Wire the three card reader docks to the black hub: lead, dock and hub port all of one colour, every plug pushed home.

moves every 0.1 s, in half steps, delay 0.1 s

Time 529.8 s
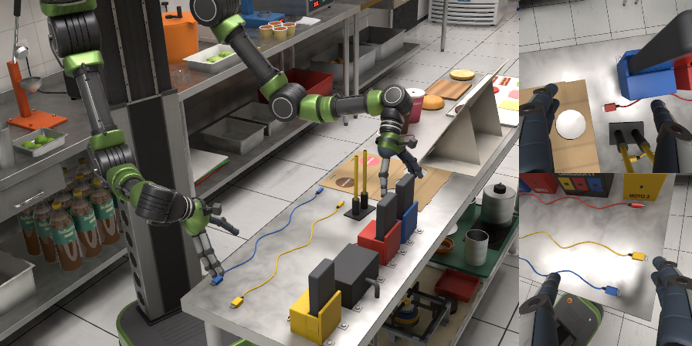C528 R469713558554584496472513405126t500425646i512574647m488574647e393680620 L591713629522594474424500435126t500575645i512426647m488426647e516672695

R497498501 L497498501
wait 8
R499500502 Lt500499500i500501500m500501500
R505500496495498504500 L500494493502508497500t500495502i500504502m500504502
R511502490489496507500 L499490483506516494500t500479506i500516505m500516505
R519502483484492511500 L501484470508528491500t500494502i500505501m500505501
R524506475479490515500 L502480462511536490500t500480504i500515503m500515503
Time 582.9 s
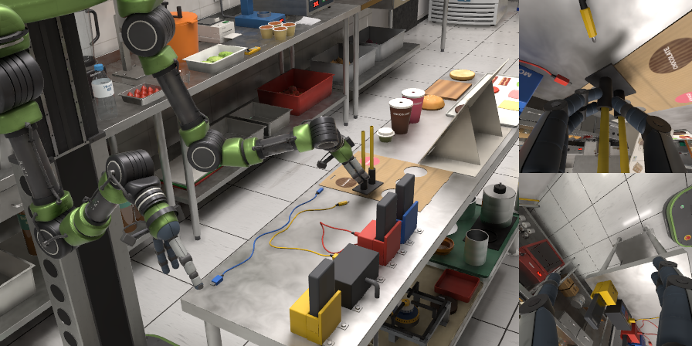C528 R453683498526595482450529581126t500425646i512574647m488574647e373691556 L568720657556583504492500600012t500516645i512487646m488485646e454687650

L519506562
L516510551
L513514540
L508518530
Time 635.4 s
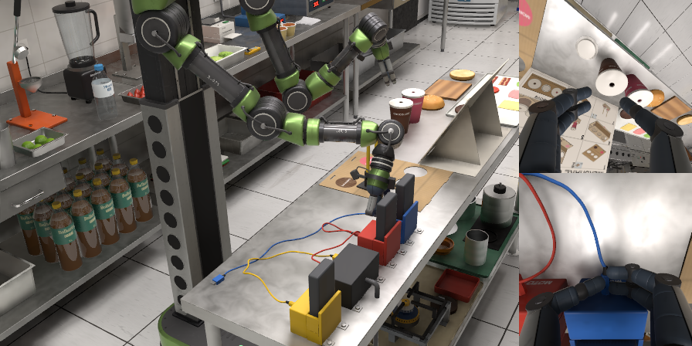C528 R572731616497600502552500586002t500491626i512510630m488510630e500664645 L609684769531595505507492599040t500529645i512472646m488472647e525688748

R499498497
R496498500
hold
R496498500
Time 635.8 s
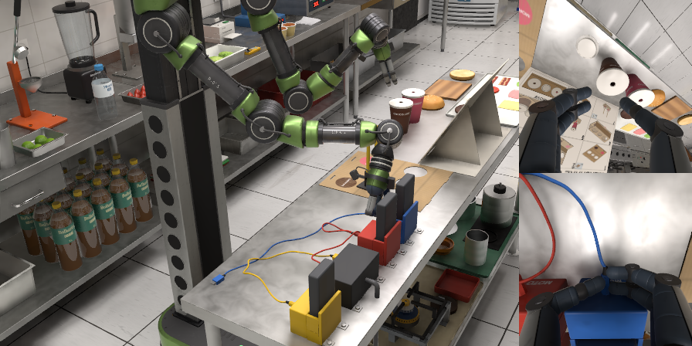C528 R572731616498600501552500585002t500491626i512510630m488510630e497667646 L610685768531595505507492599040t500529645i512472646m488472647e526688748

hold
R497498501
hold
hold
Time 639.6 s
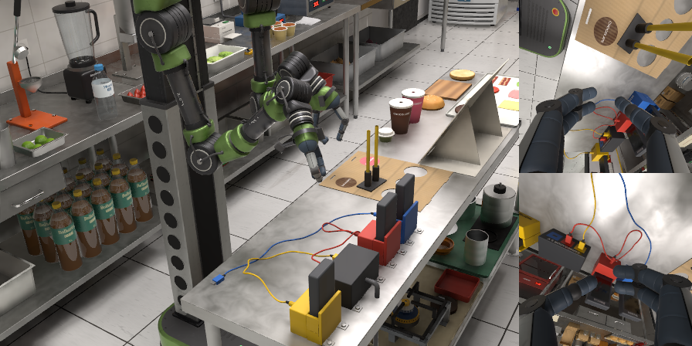C528 R530687594526595483506516598020t500481629i512518631m488518631e454690649 L545690662515596475594479473026t500522646i512479646m488479646e498692746

L484498484500512500500
hold
R497498501
hold
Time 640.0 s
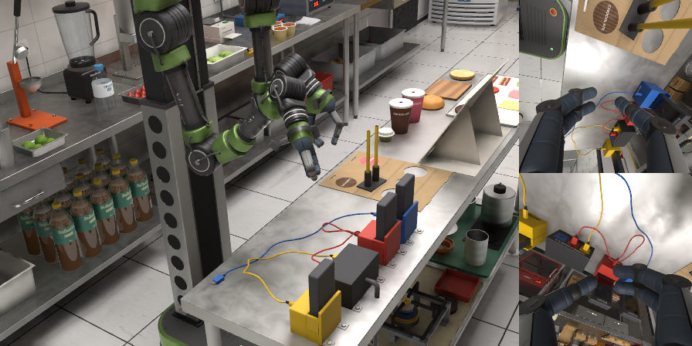C528 R527685592526595482503518598020t500481629i512518631m488518631e453690649 L542690658513596474591478465026t500522646i512479646m488479646e499692745

hold
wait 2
R501500503
hold
hold
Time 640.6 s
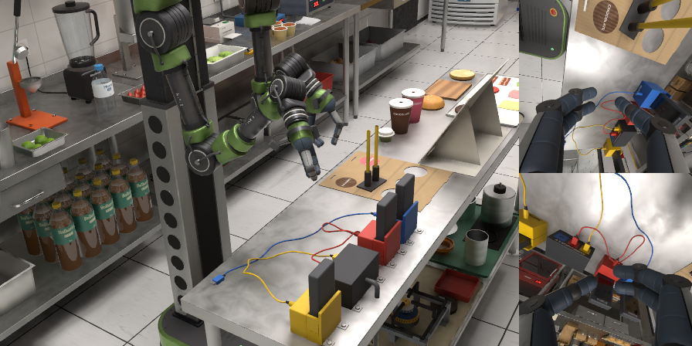C528 R527685592526595482503518598020t500481629i512518631m488518631e453690649 L542690658513596474591478464026t500522646i512479646m488479646e499692745

hold
hold
B500498500
B499493500
R498498499 B499485500
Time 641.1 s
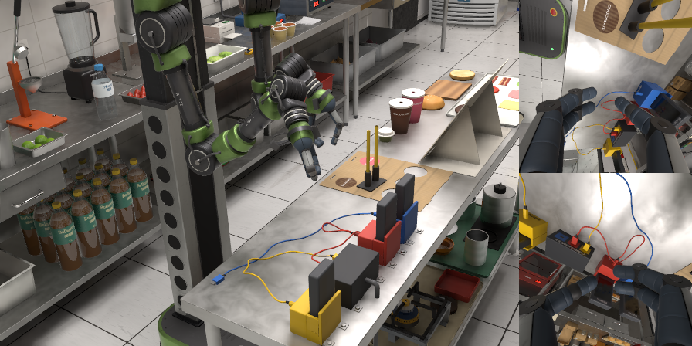C528 R527685592525595482503518598020t500481629i512518631m488518631e453690648 L541690658513596474591478464026t500522646i512479646m488479646e498692744

B498477500
B498469501
B497462501
B496456500
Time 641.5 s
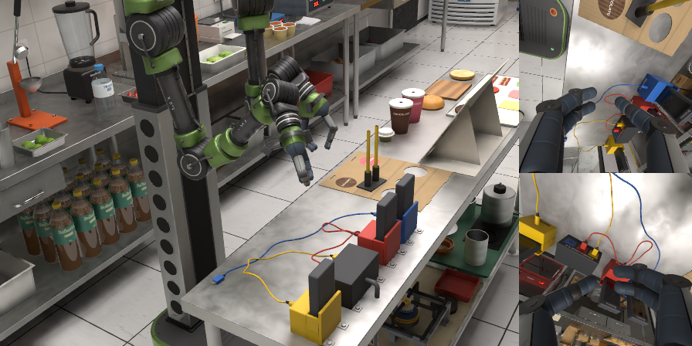C528 R521685584525595482503518598020t500481629i512518631m488518631e448690641 L535690650513596474591478465026t500522646i512479646m488479646e493692737

L497500498 B496451500
B496446501
B495441501
B494437500
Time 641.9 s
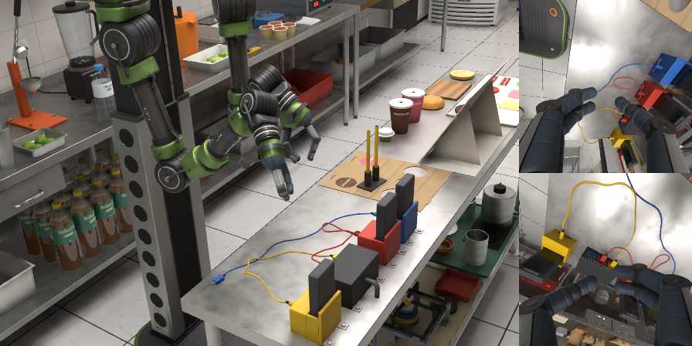C528 R507685567526595482502518598020t500481629i512518631m488518631e434690625 L520690633513596474591478465026t500522646i512479646m488479646e479692721

B495435500
B495433501
B495432501
B494433501
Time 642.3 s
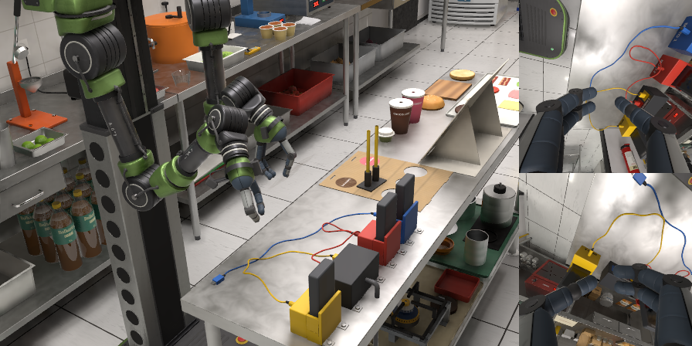C528 R488685544526595482502518598020t500481629i512518631m488518631e416690604 L502690610513596474591478465026t500522646i512479646m488479646e461692700

B494434500
B495436500
B495439501
B495443501
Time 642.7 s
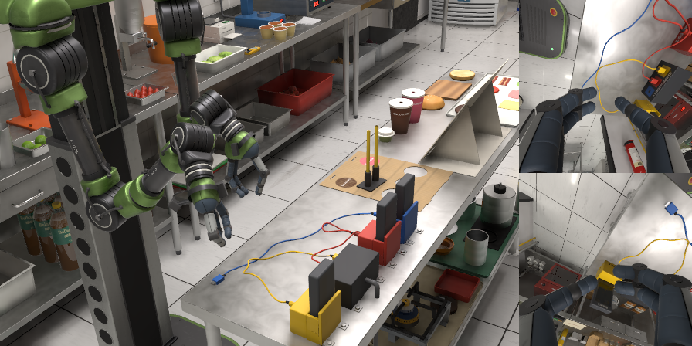C528 R470685522526595482502518598020t500481629i512518631m488518631e398690581 L483690588513596474591478465026t500522646i512479646m488479646e442692678

B496447501
B497453500
B497459500
R501498505 B497465500
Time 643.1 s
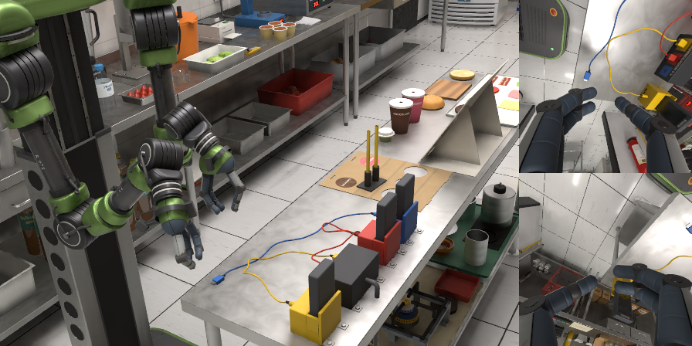C528 R456685505526595482502518598020t500481629i512518631m488518631e383690563 L469690571513596474591478465026t500522646i512479646m488479646e428692660

B497472501
B498480500
B499488500
hold
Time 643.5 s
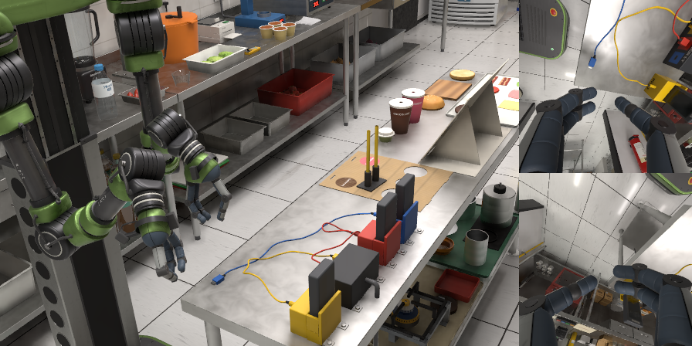C528 R449685497526595482502518598020t500481629i512518631m488518631e375690554 L462690563513596474591478465026t500522646i512479646m488479646e419692650

hold
hold
hold
hold
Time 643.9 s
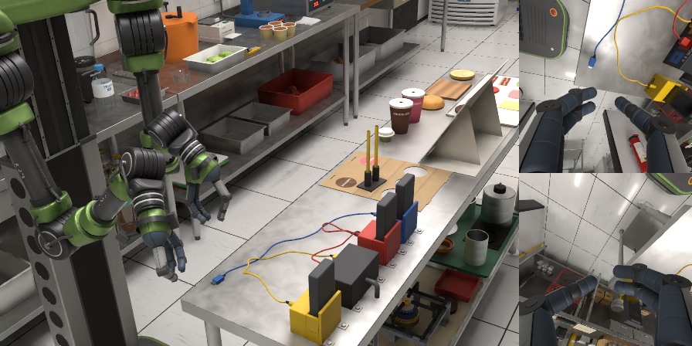C528 R449685497526595482502518598020t500481629i512518631m488518631e375690553 L463690563513596474591478465026t500522646i512479646m488479646e419692649

L496502500
L498514499508504502500
L502534501516510505500
L503558502524518507500
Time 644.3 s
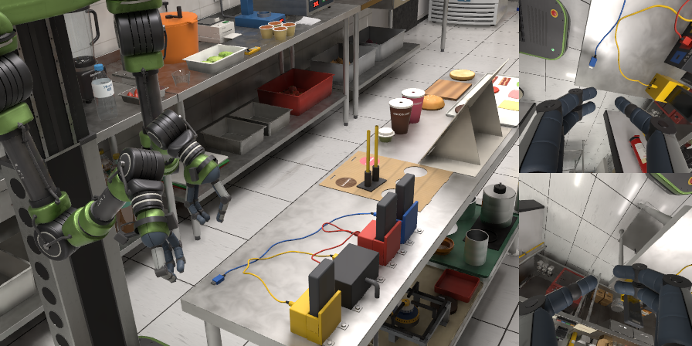C528 R449685497526595482502518598020t500481629i512518631m488518631e375690553 L462691563512596476591479464026t500522646i512479646m488479646e419692649

L503580502528524507500
L502600504530530509500
L502612504527534509500
L501618505523536509500
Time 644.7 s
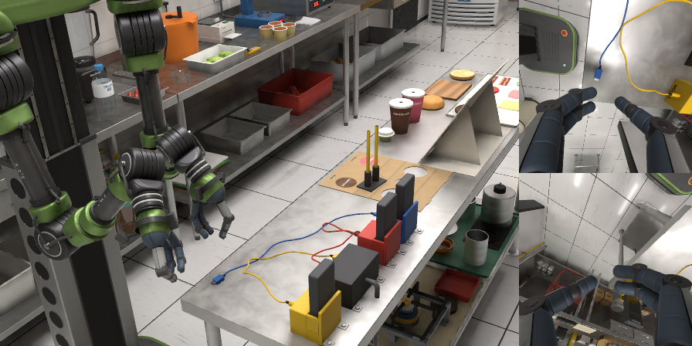C528 R449685497526595482502518598020t500481629i512518631m488518631e375690553 L463704563506599490586490450026t500522646i512479646m488479646e419692649

L500616504519534507500
L500604504513528505500
L500586504507520504500
L500556504
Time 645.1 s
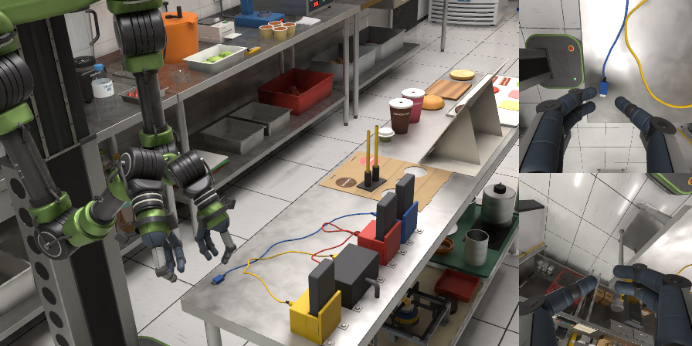C528 R449685497526595482502518598020t500481629i512518631m488518631e375690553 L463722564501600500576499435026t500522646i512479646m488479646e418692651

hold
hold
hold
hold
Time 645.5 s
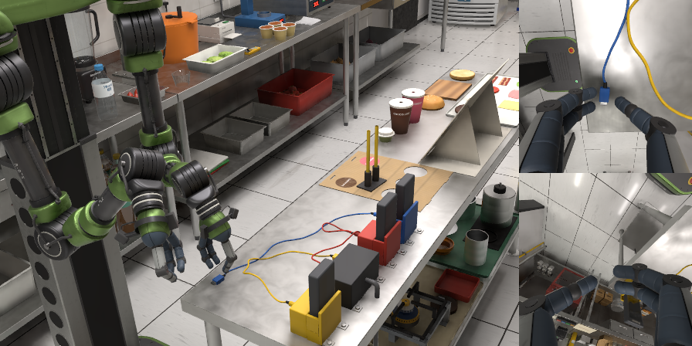C528 R449685497526595482502518598020t500481629i512518631m488518631e375690553 L463727564500600500574500432026t500522646i512479646m488479646e418692653

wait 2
L499518502
L499536502499498497500
L498544503
L498540503t500495500i500503500m500503500
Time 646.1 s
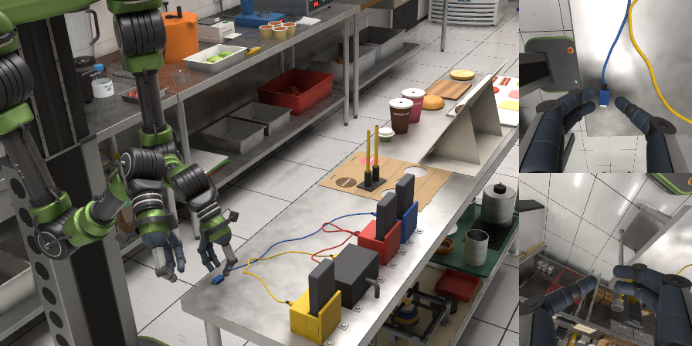C528 R449685497526595482502518598020t500481629i512518631m488518631e375690553 L463731564500600500574500433026t500522646i512479646m488479646e417692654

L498532503500500500500i500504500m500504500
L499524502t500495500i500504500m500504500
Lt500495500i500504500m500504500
Lt500495500i500504500m500504500
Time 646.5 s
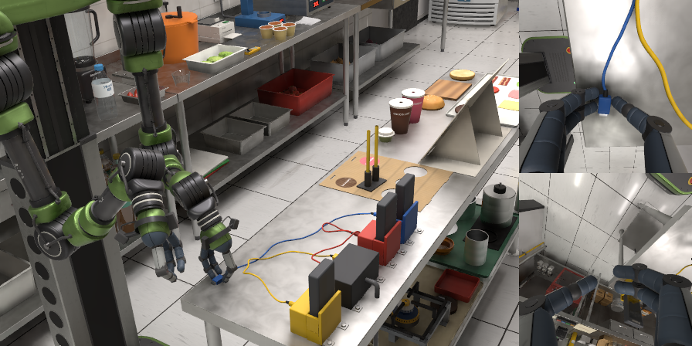C528 R449685497526595482502518598020t500481629i512518631m488518631e375690553 L463736564500600500574500433017t500517646i512483646m488482646e417692655

Lt500495500i500504500m500501500
Lt500500499i500504500m500499500
Lt500498499i500501500m500501500
Lt500494498i500503499m500506499
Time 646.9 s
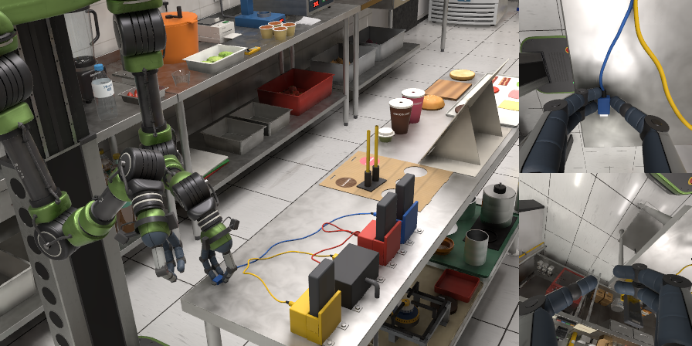C528 R449685497526595482502518598020t500481629i512518631m488518631e375690553 L464736564501600500574499433014t500515646i512487647m488483647e417692655

Lt500489496i500505498m500509497
Lt500486494i500508496m500511496
hold
Lt500488495i500508497
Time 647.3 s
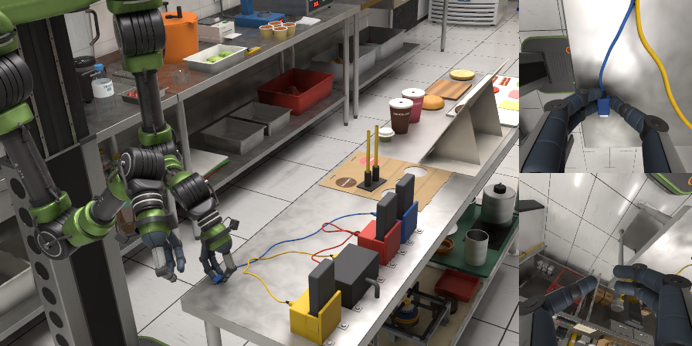C528 R449685497526595482502518598020t500481629i512518631m488518631e375690553 L463736564500600500574500433010t500513645i512487646m488484646e417692655

hold
L499494502
L499484502500498500500
L504462500497494498500
L509442501493488496500
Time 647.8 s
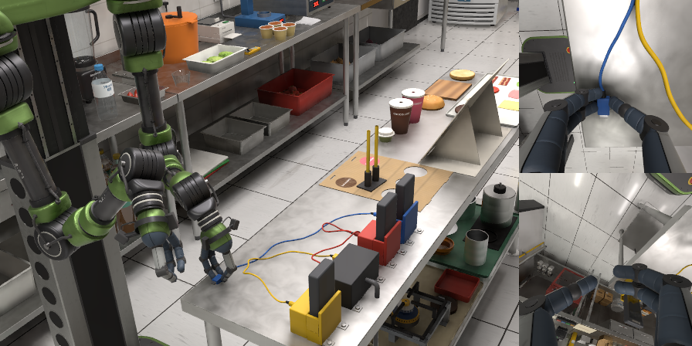C528 R449685497526595482502518598020t500481629i512518631m488518631e375690553 L463735564500600500574500433010t500512644i512487646m488483646e417692655

L518434501487478495500
L527438502484468492500
L534446502479462492500
L538456499477458491500
